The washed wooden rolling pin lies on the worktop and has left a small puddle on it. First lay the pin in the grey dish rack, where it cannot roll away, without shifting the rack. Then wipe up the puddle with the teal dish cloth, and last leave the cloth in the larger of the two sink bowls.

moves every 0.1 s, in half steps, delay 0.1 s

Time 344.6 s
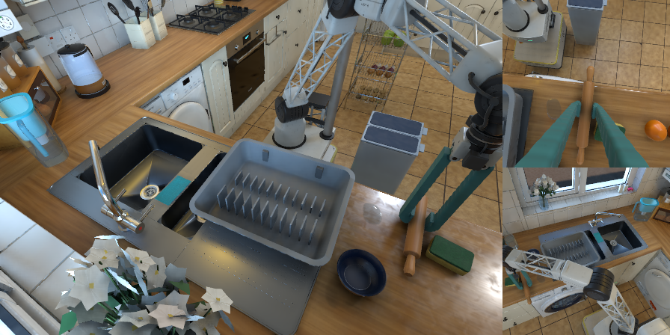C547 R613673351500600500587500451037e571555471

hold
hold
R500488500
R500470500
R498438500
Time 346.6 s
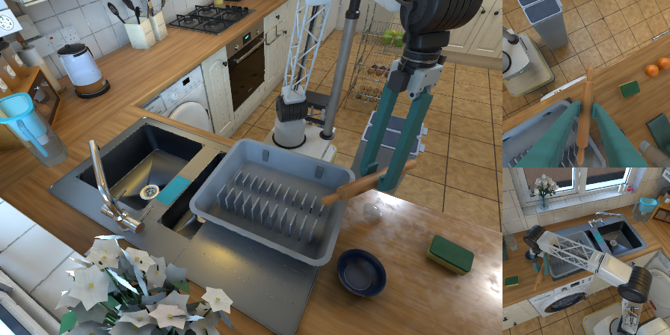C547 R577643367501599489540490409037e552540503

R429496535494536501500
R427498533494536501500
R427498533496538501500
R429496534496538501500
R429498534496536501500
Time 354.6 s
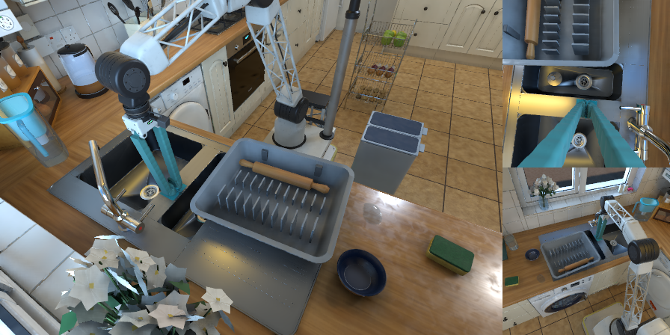C547 R420675389500600500449500414003e496550491

hold
hold
R502488498
R507470497
R511442498
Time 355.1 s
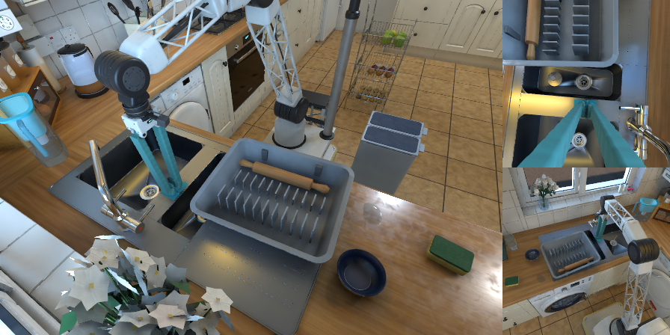C547 R420674389500600500448500414003e496550491

R517418498
R526402493
R535400489
R556412486
R578430482
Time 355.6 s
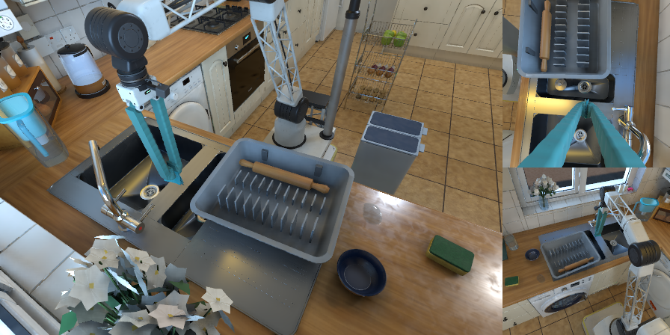C547 R426653388499600499449499414003e501548494

R595456476
R604478474
R608494473501498496500
R608498473
R608500473
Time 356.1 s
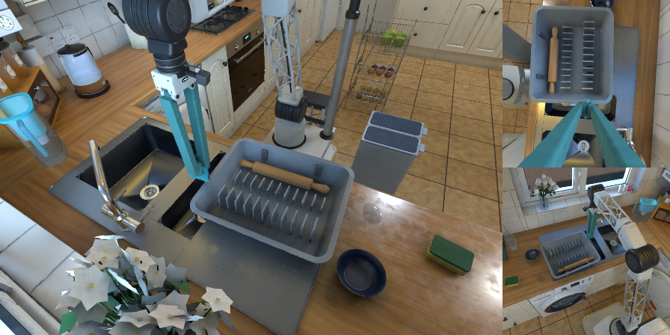C547 R454642381498600501449500414003e512545495

R608500473
R608500473
R608500473
R608500473499498496500
R608500473
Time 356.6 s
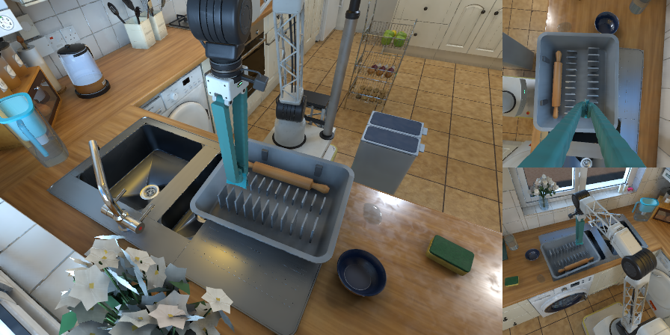C547 R484642373498600501449499414003e523543495

R608500473
R608500473
R608500473
R608500473
R610500473
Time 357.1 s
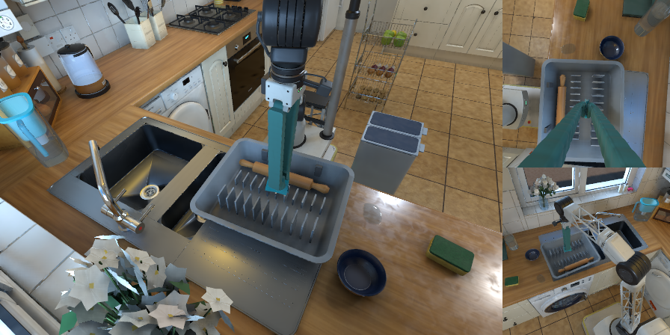C547 R513642366498600501450500413003e533543493

R609500471499498496500
R609500471
R608502473
R608502473
R609498471
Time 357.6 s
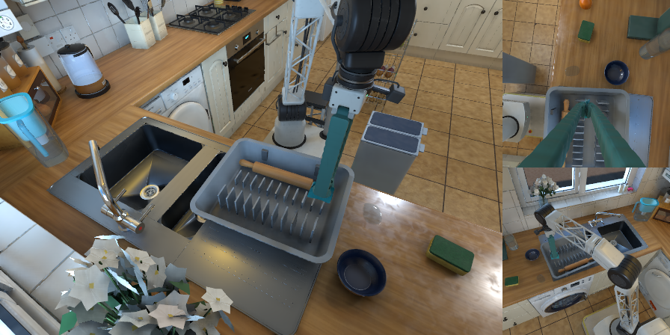C547 R543642359498600501451499413003e542545487

R609500471
R606504472499498496500
R604510474
R598526474
R571560483
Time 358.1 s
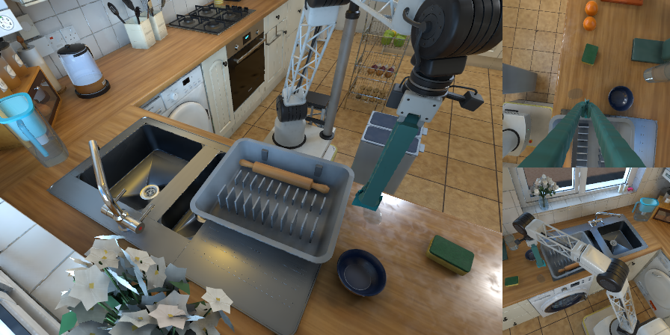C547 R573644351498600500451499413003e553550478

R541588491
R515600497
R500594500
R495574503
R498556502
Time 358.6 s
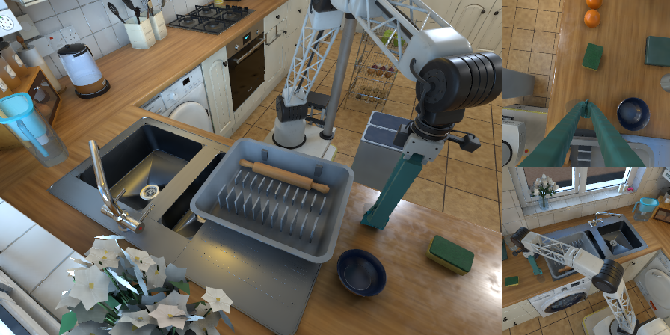C547 R580667349499600501451500413003e557552474

R500542500
R500532500
R500516502
R500506502
hold
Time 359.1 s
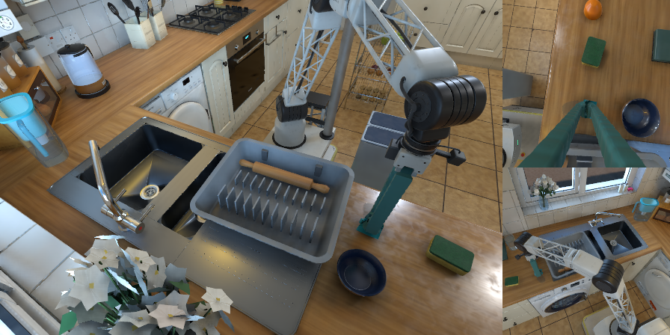C547 R580675349500600500451500413003e557552474

hold
hold
hold
R500500500
hold
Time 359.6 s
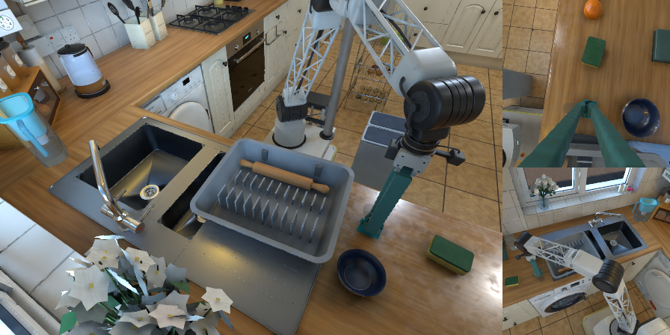C547 R580676349500600500451500413003e557552475

hold
hold
hold
hold
hold
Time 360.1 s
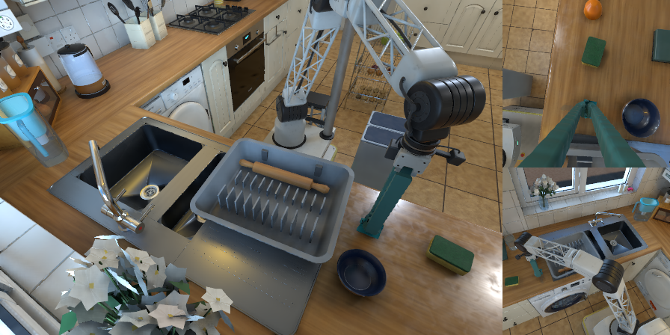C547 R580676349500600500451500413003e557552474

hold
hold
hold
R506502511
R515504526
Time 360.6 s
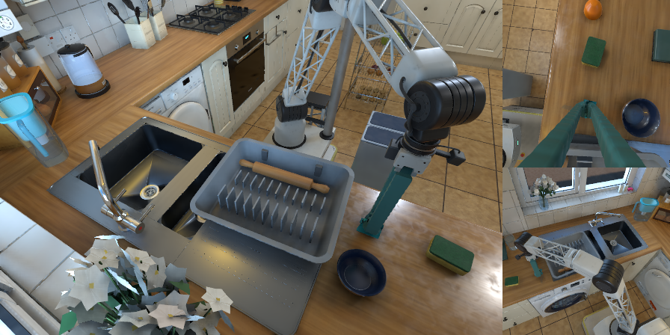C547 R580676350500600500451500413003e557552475

R523502542
R528502551
R530502558
R531502556
R523502552
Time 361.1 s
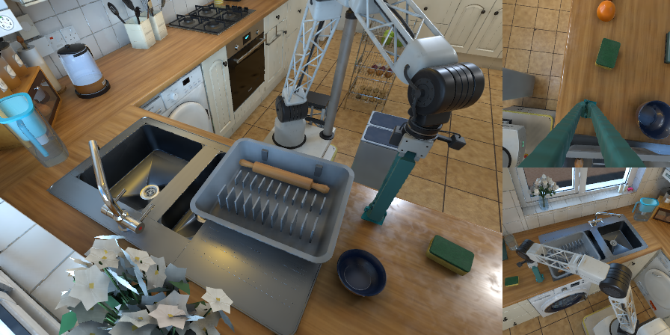C547 R587676362499600499451498413003e558547485

R514502546
R494502525
R476502497
R468504468502500498500
R468502452
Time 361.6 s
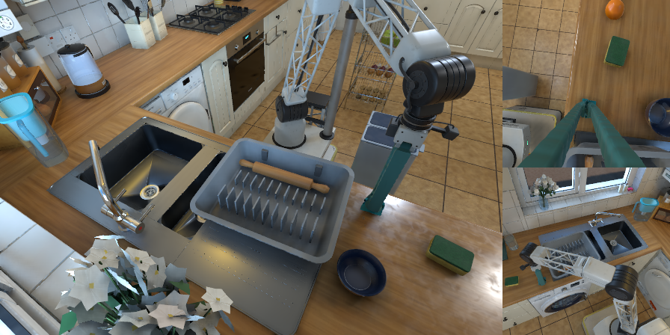C547 R587676368500600500452500412003e557544491

R467502444
R468502442
R470502442
R474502449
R497502467
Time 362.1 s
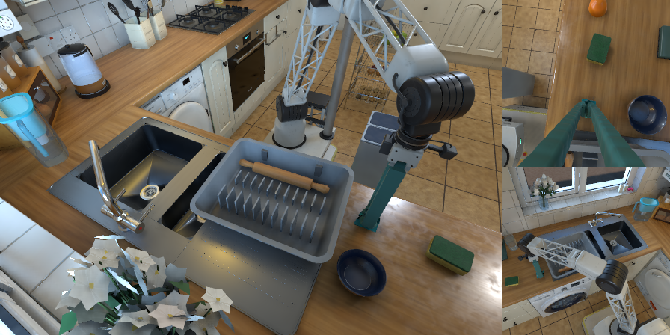C547 R579676355501600501452501413003e556550479

R519502488
R531502519
R533502544
R533502556
R532502558
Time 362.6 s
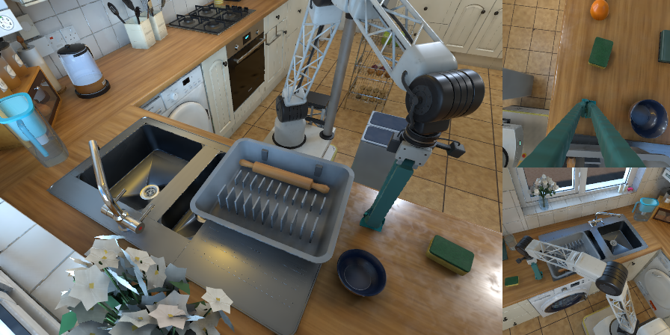C547 R584676356499600499451499413003e558549480

R533502556
R529502555
R514502548
R497502534
R481502502
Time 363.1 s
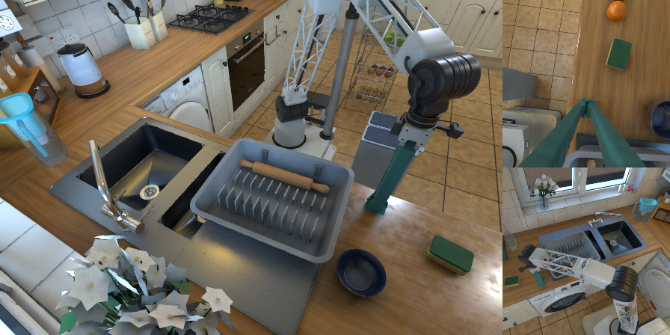C547 R590676370499600499452499412003e558544492

R472502471
R468502452
R469502444
R468502442
R468502440
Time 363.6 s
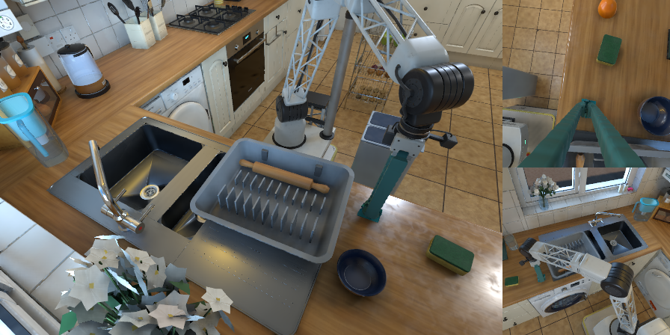C547 R583676361501600501452501413003e557547485

R468500440
R471494445
R478466460
R486434479
R495406493
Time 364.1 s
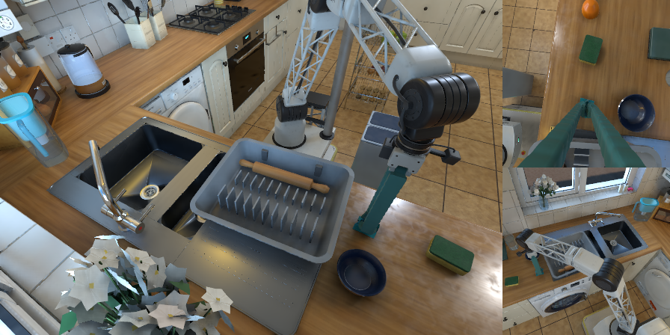C547 R576671348500600500451501413003e555552474

R498394500
R491392504
R481400510
R456434525
R437468535
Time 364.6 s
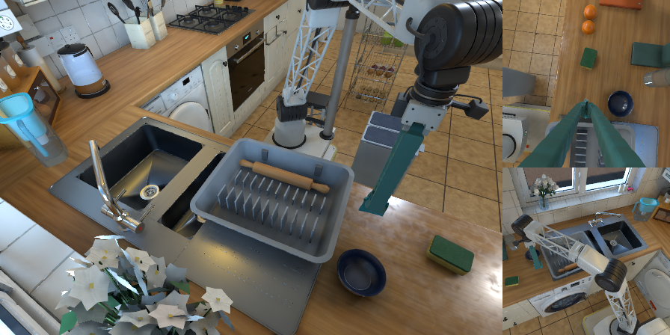C547 R573644349500600499452499413003e554550476

R444490533
R463498520
R484500509
hold
R500500500
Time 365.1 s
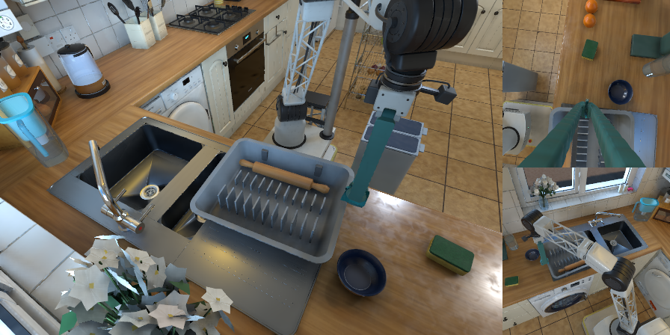C547 R562642355500600500451500413003e549547483

hold
hold
hold
hold
hold
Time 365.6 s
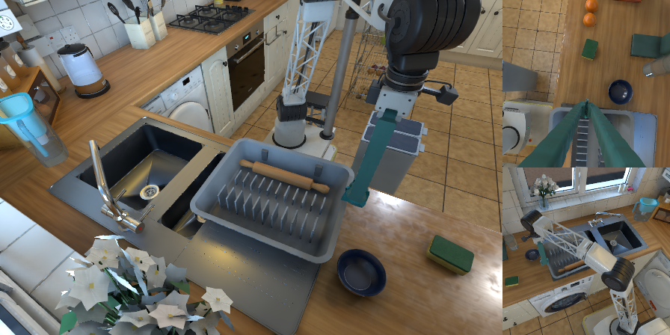C547 R562642355500600500452500413003e549547483

hold
hold
hold
hold
hold
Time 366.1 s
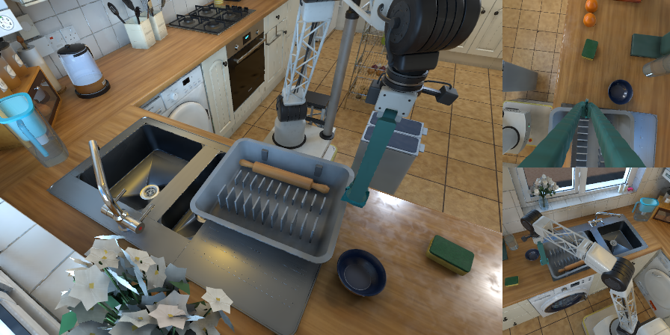C547 R562642355500600500452500413003e549547482

hold
hold
hold
hold
hold
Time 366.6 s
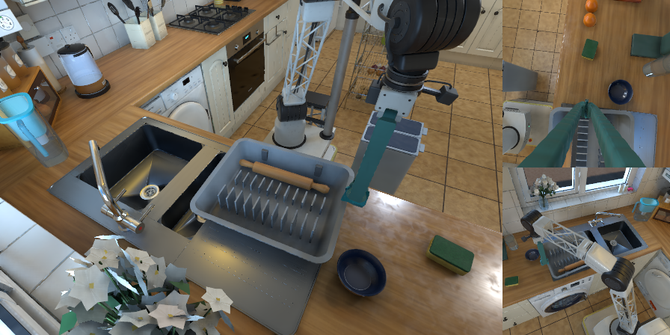C547 R562642355500600500452500413003e549547482

hold
hold
hold
hold
hold
